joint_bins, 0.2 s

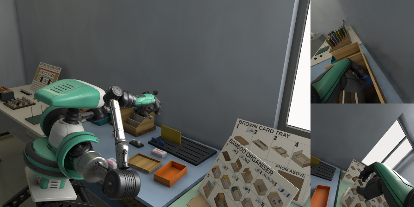R joints 121 83 -34 134 87 -95 48, 400 -268 1164, 50 1 -87, 87 0 50, 18, tips 15 30 124, 24 63 125, 7 63 125, -10 41 66, -21 39 59. L joints 93 30 -52 52 16 -108 113, 712 425 856, 27 13 -95, 30 -95 -4, 1, tips 15 -39 125, 24 -54 125, 6 -55 125, -10 -43 56, -22 -42 51. Torso joints 115. Base. Camera -158 -1230 1605, 48 81 -33, 86 -50 1

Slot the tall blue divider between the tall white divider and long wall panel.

128 128 128 128 128 128 128 49 128 128 128 128 128 128 128 128 128 128 128 128 128 128 128 128 126 127 123 128 130 127 0 128 128 128 128 128 128 128 128 128 128 128 128 128 128 128 128 128 128 128
